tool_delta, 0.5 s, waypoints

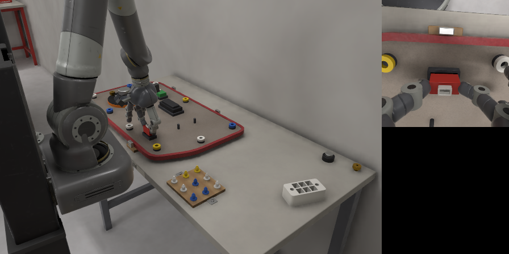R -170 582 1069, 4 99 10, -60 -6 80, 39, tips 0 -33 175, 30 95 177, 0 29 178, -30 95 176. Base. Camera 1516, -1 48 87, 100 2 0

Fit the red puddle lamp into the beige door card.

R501499517500500500485t500531488i500500500m500454476r500500500
